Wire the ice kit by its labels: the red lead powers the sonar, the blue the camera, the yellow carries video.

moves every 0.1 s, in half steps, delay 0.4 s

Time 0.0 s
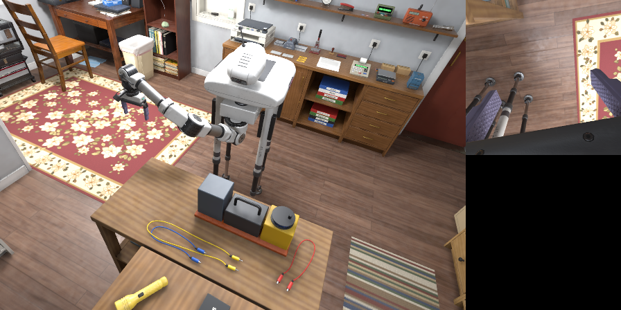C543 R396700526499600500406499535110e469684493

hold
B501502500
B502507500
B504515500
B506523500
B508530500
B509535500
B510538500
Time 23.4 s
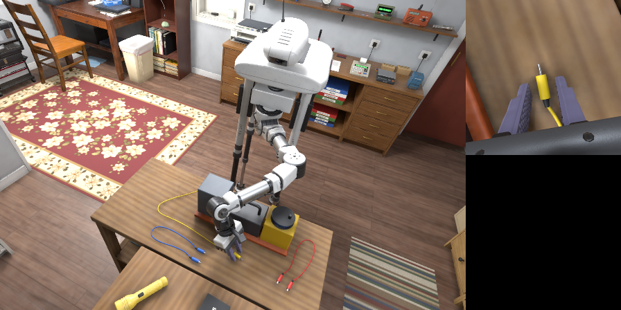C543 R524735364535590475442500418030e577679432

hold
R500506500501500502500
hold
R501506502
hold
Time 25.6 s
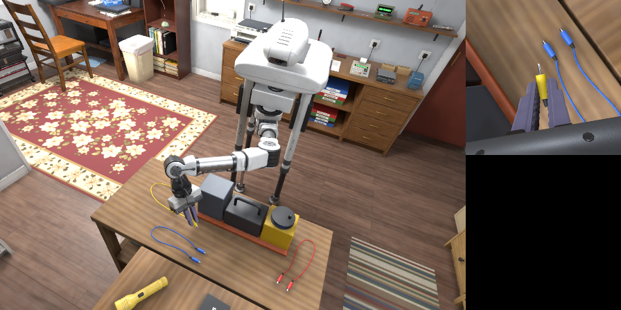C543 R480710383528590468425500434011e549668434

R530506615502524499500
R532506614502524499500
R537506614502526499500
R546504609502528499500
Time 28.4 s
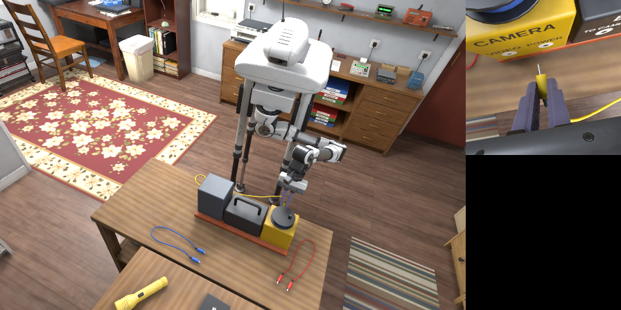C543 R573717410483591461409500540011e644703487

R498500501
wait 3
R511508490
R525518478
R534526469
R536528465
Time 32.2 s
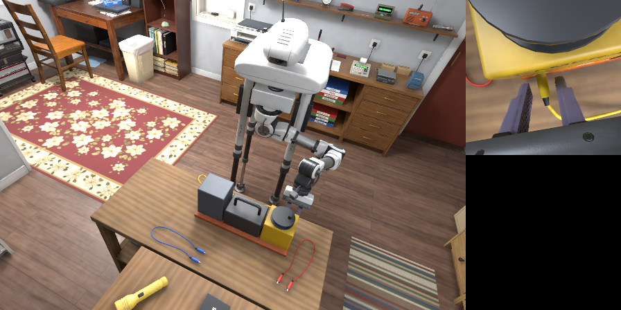C543 R578723398483591461409500541030e642707483

R501462515
R486440530500496500500
R465430541500492500500
R442426548500488500500
R428428549500484500500
R416430542500478500500
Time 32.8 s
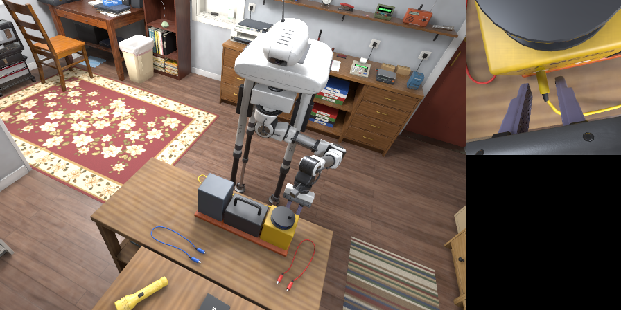C543 R578720399483591461409500541030e643705483

R411434528500472500500
R405442504500464500500e441374443
R403450478500456500500e421366439
R404458458500450500500e400386428
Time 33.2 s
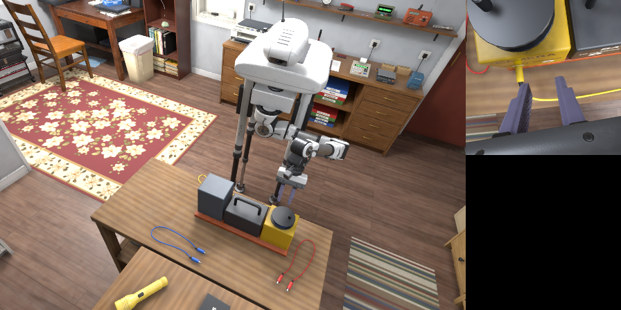C543 R568705408486590460406500533030e641693479

R404466446500446500500e384424416
R406472441500444500500e374438421
R405476439498444501500e367448431
R407490438498444501500
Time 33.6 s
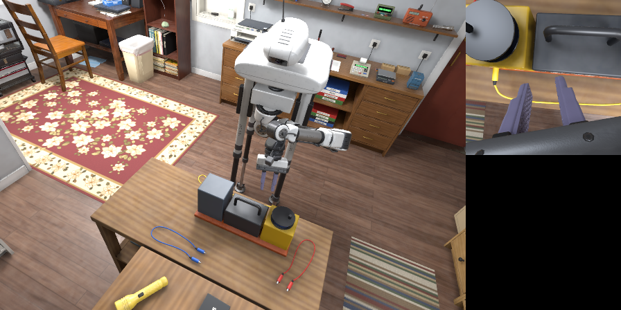C543 R548692410497590457400501508030e629668467

R409508437498446501500
R415532436497448499500
R420552438497452499500
R428574440498458501500
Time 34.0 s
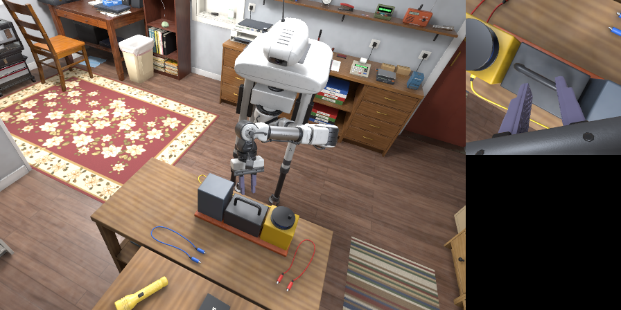C543 R528686399514591460405501469030e603654451

R437588445498462501500
R448596448500466500500
R452600451500470500500
R455598453498472501500
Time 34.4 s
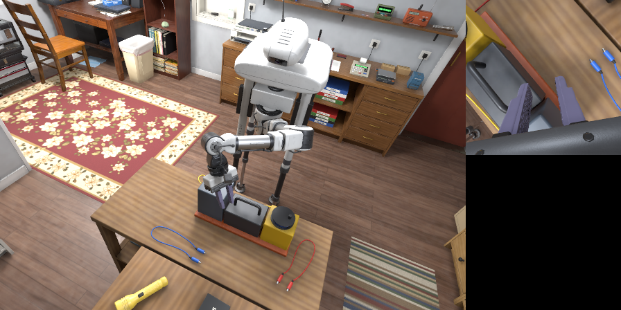C543 R509691386527590468423501436030e575653441

R457590457498474501500
R469570466498480501500
R479550477500488500500
R492528488
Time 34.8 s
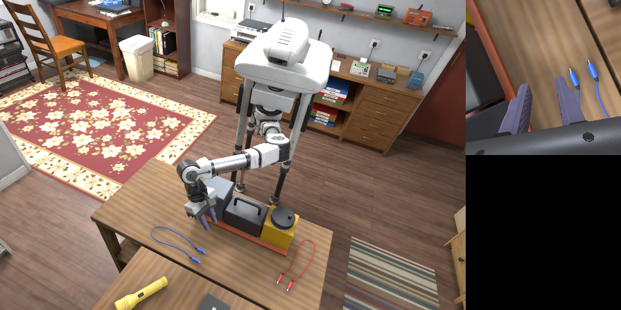C543 R497709376535591476442501419030e555664434

R498512496500498500500
hold
hold
hold
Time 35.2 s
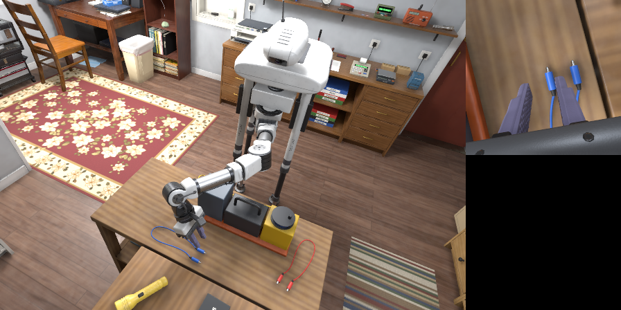C543 R490723369538591481455500411030e541674433

hold
R501516497
R502530495500498500500
R503542492500496500500
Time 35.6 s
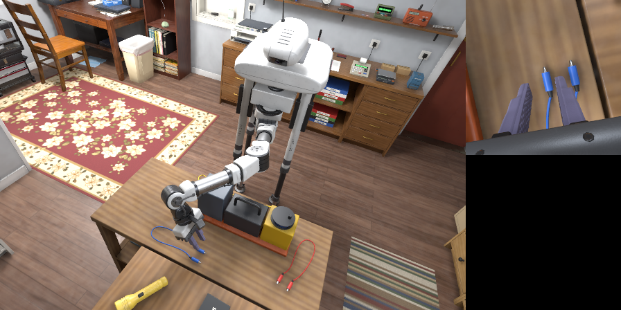C543 R490724368538591481456500410030e540675433

R502542495500496500500
R501538497
R500528500
R500516500
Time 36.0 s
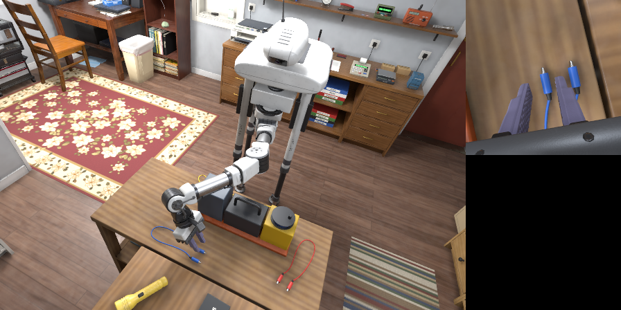C543 R490728368538591482457500410030e540676433

hold
hold
R502506499500500500470
hold
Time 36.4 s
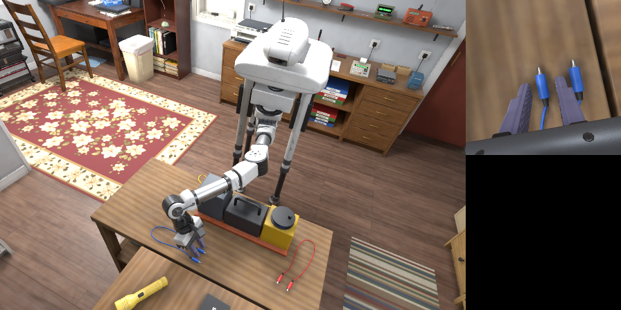C543 R490735367538591482458500409030e539680432

hold
hold
hold
hold
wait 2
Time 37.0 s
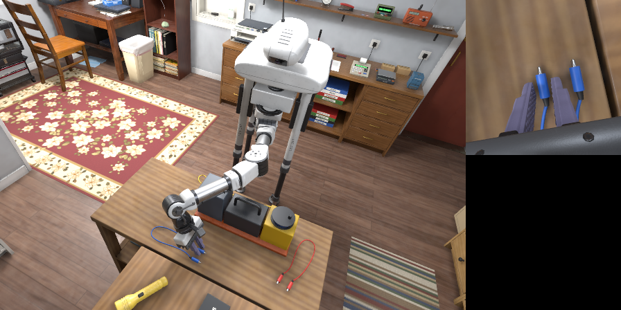C543 R490735367538590482458500409013e539680432

R501488497
R499466498
R496430502500502500500
R491406509500504500500
R472402524500514500500
R449412540502524499500
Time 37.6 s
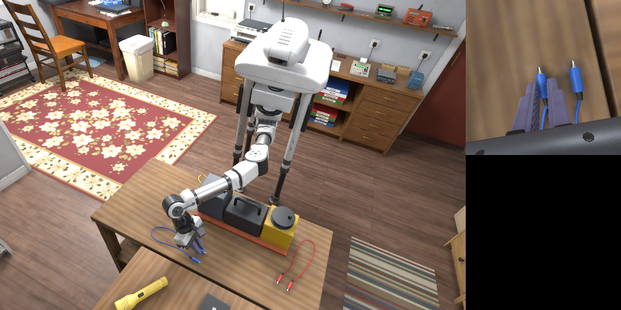C543 R490734367539590482458500409011e539680433

R433420553502530499500
R428428560500532500500
R425434564500536500500
R422434563500536500500
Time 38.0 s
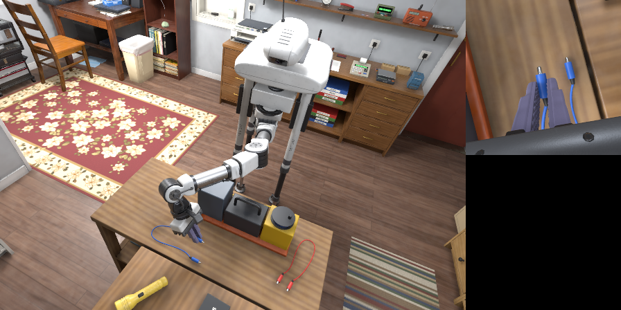C543 R488718369537591480454500411011e538672435

R422434563500536500500
R422434563500536500500
R424434562500536500500
R424432562500534500500
